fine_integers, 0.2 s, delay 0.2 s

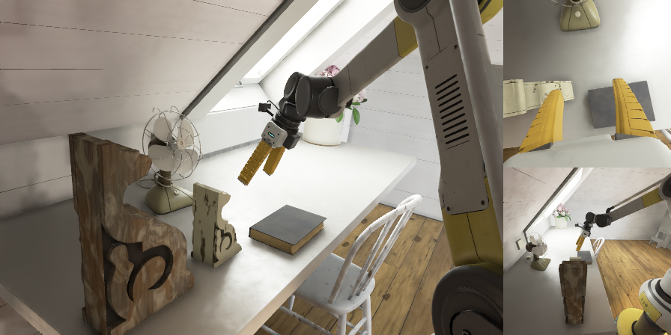R 558 -424 176, 40 0 -92, -5 -100 -2, 95. Camera 125 373 502, 46 -83 -32, -86 -51 8
55784,-42448,17559,-30658,841,-6456,9476

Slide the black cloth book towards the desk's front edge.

57517,-49221,9919,-31145,966,-3855,10804
